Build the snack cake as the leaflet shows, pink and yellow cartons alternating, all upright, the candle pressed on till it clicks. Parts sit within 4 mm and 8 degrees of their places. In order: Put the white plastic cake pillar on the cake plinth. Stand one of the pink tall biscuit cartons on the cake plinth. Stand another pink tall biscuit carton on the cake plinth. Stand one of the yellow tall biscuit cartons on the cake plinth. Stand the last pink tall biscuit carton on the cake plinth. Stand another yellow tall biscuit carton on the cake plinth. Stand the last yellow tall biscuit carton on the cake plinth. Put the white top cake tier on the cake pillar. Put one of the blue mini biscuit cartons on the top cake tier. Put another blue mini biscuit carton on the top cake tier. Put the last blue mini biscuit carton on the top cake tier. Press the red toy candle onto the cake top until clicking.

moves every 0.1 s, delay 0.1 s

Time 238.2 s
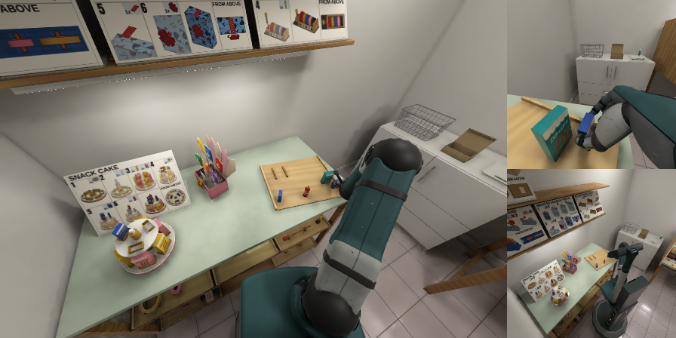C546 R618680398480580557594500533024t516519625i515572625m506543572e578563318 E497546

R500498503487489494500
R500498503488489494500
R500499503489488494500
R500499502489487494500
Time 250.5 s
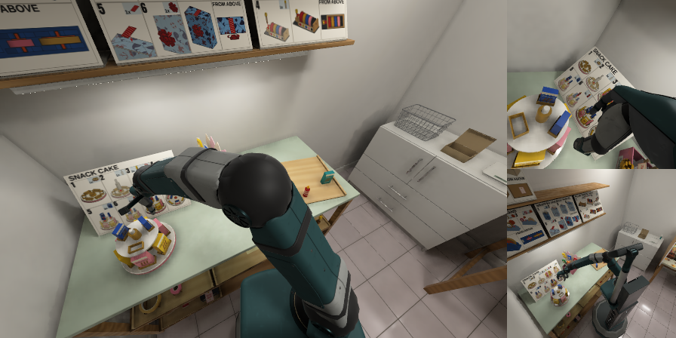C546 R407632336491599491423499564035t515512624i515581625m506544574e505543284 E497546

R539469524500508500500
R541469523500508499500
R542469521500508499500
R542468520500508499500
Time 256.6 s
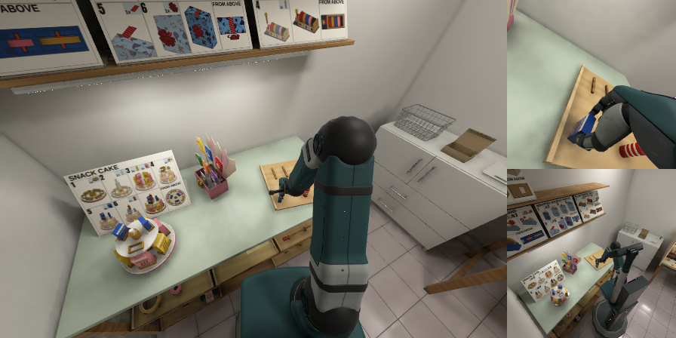C546 R536679378497600500501500600024t515519625i515572626m507544572e542547311 E497546

R498501500500486490500
R498500500501486490500
R498500499502486491500
R498501499502486491500
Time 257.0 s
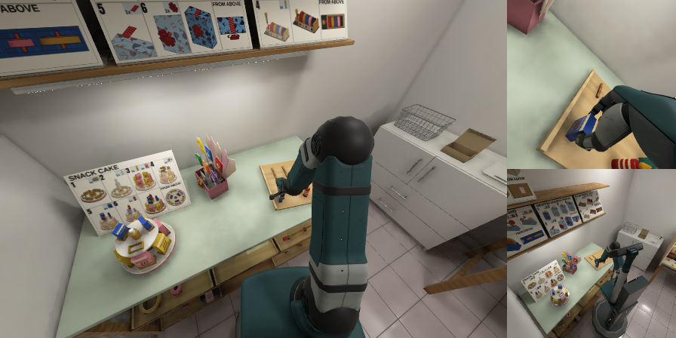C546 R536679378512599503480500598024t515519625i515572626m507544572e541547311 E497546

R498501499503486490500
R498501499503486490500
R498501498504487491500
R498501499504487491500
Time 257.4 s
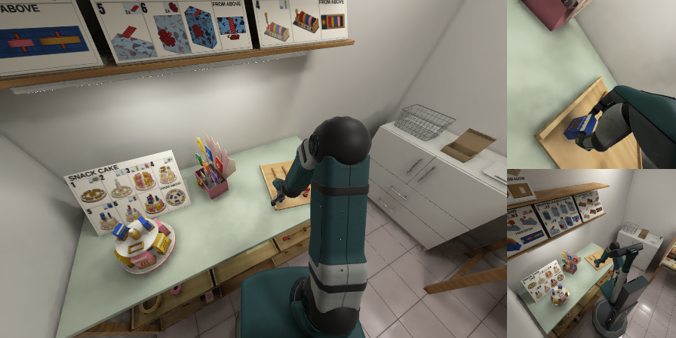C546 R536679378525596511461500592024t515519625i515572626m507544572e540547312 E497546

R498501499505487490500
R498501498506487490500
R498501498506488490500
R499502498506488490500
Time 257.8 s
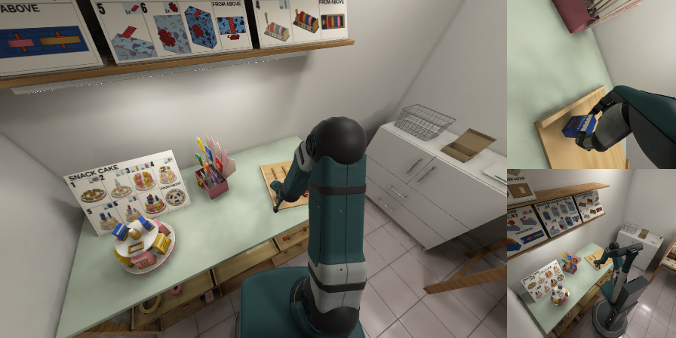C546 R536680378535590524444500583024t515519625i515572626m507544572e539548312 E497546

R499502498507489490500
R499501498508490491500
R499501498508491492500
R499502498506493493500
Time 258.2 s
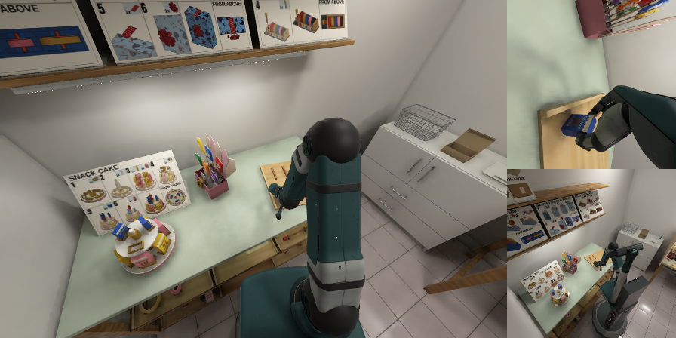C546 R535680377542581540432500573024t515519625i515572626m507544572e538550315 E497546

R500501499504496496500
hold
hold
R500500500500500500500
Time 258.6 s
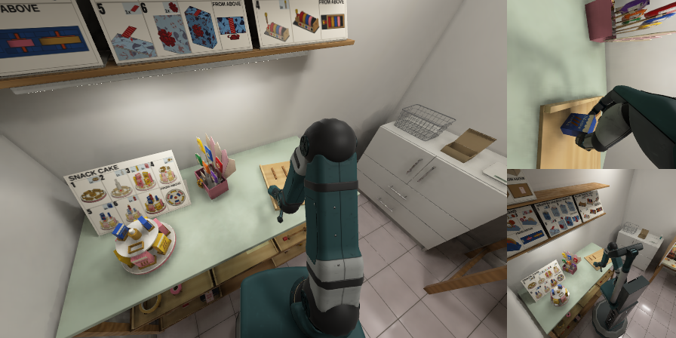C546 R535680377543578544429500570024t515519625i515572626m507544572e537550316 E497546

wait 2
E509504
E532515
E560527
E578535
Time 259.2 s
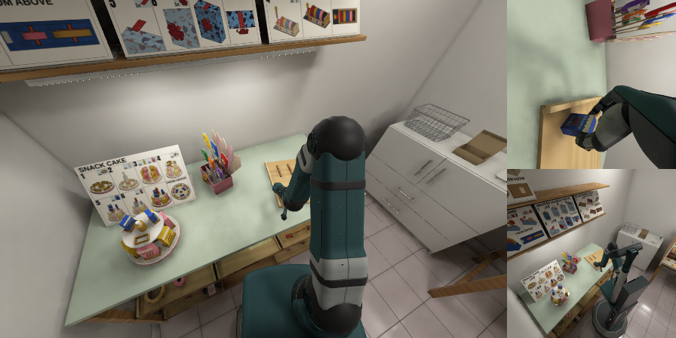C549 R551679373548578539437500578024t515519625i515572626m507544572e546550312 E503549

E574533
E549522
hold
hold
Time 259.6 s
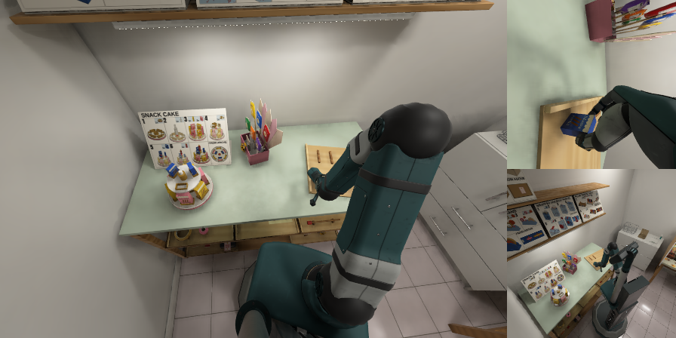C555 R585677358556578526458500591024t515519625i515572626m507544572e565547300 E518556

hold
hold
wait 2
Rt500503499i501497499
R500498500t500505499i501496499m500500498
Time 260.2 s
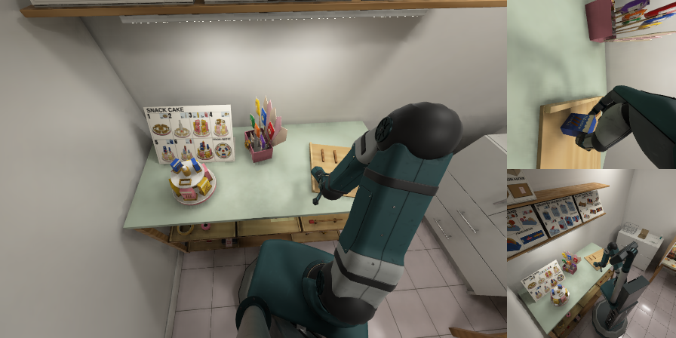C556 R586677357557578526459500591024t515519625i515572626m507544572e566547299 E518556

R500488500i501496499m500500497
R498476500500499500500t500506499i500495499m500500497
R489464502500497500500m500500497
R479457505500495500500
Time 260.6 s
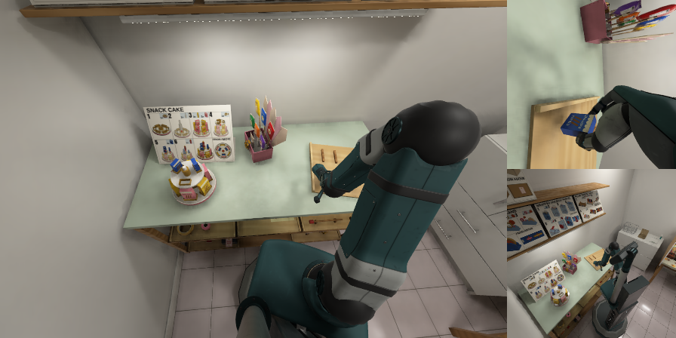C556 R584668358556578527457500590022t515520624i515571625m507544568e563541291 E518556

R474454506500493500500m500500498
R472454506500493500500
R472455506500492500500
R471455506500492500500
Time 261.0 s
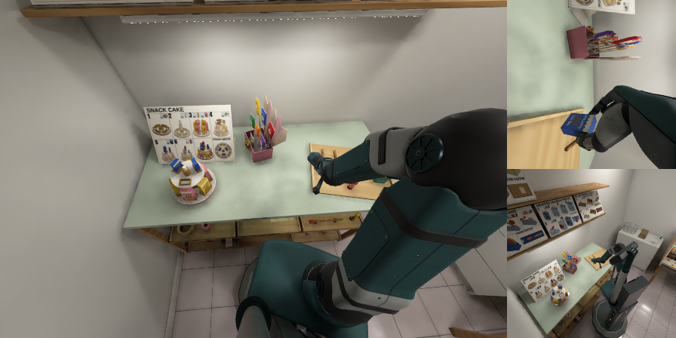C556 R573648361553578533448500585022t515520624i515571625m507544566e555532271 E518556

R470455505500492500500
R470455503500493500500
R469455502500493500500
R469455502500492500500
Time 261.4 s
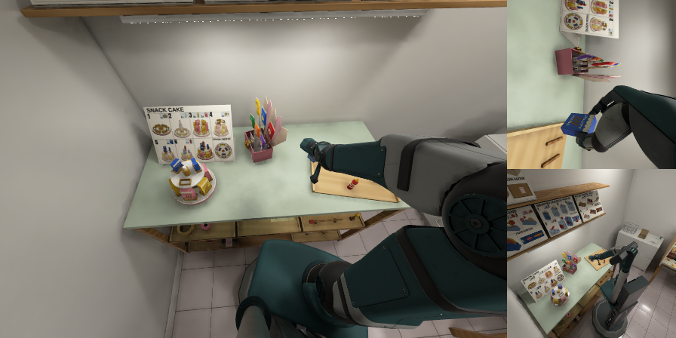C556 R561628362550578539439500579022t515520624i515571625m507544566e552528254 E518556

R469455501500492500500
R469455501500493500500
R468456500500492501500
R466457500500492500500
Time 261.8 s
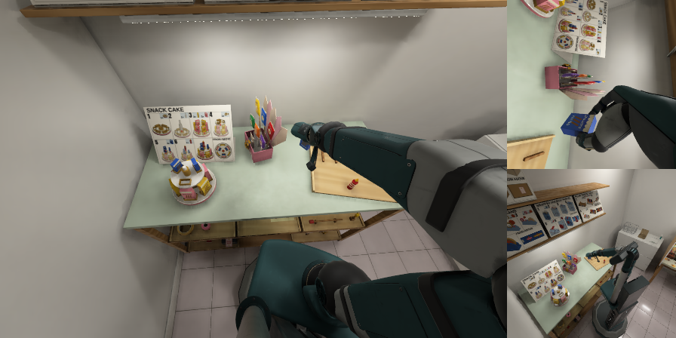C556 R548609363545578544430500572022t515520624i515571625m507544566e552528241 E518556

R465458500500491500500
R463460499500491500500
R460464499500490500500
R457466499500490500500
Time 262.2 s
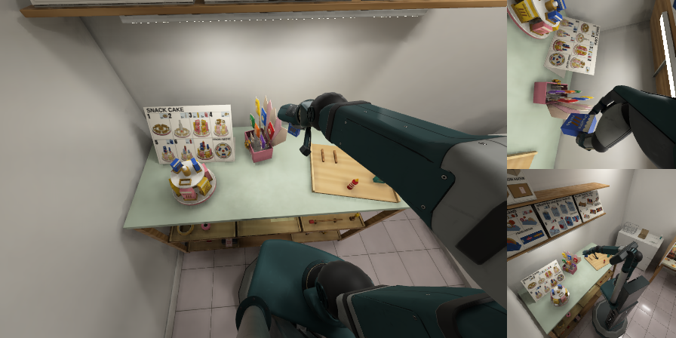C556 R532592362539577550421500562022t515520624i515571625m507544566e554529237 E518556

R453471498500489501500
R450477498500489501500
R447485497500488500500
R446492496500487500500
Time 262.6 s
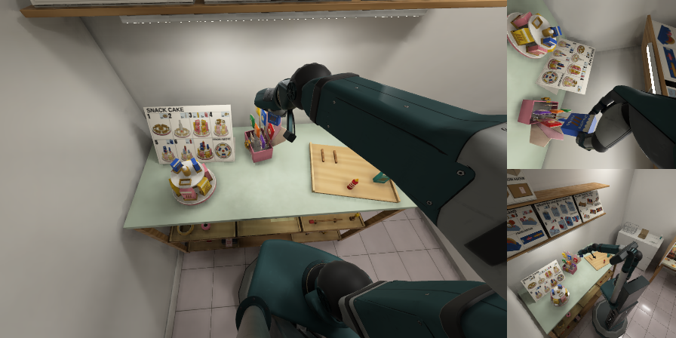C556 R512582362531577555412500548022t515520624i515571625m507544566e555528240 E518556

R445501495501488500500
R444508494501488501500
R445515493500489501500
R447520493500489500500
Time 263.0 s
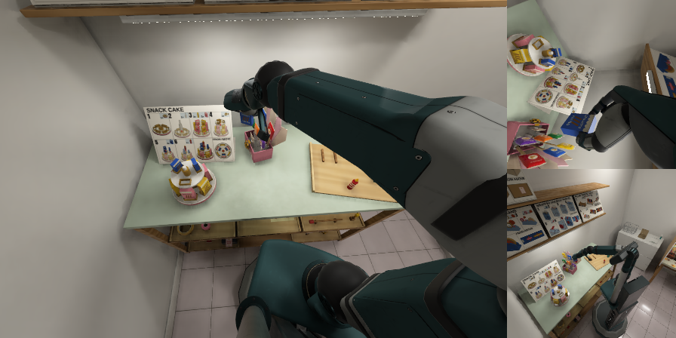C556 R490584360521577560405500532022t515520624i515571625m507544566e552528247 E518556

R449525492500490500500
R451528491501490501500
R453531490501491501500
R454532488500491501500
